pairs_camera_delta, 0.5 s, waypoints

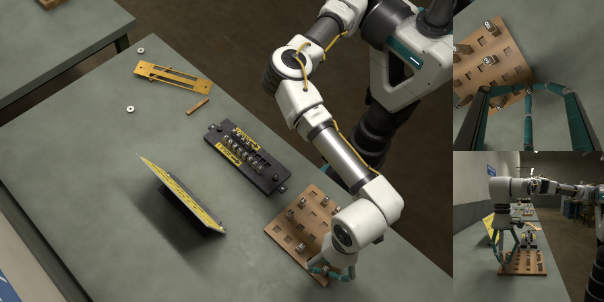R 245 291 1042, 0 52 86, -28 82 -50, 22, tips 0 -18 199, 15 8 199, -15 9 200. Base. Camera 1090, 0 -52 -85

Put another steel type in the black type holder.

position x=-1 y=-1 z=+0 grip=-9 thumb thumb_x=+0 thumb_y=+4 thumb_z=+0 index index_x=-4 index_y=-2 index_z=+0 middle middle_x=+4 middle_y=-2 middle_z=+0 | base forward=+0 left=+0 turn_left=+0.0
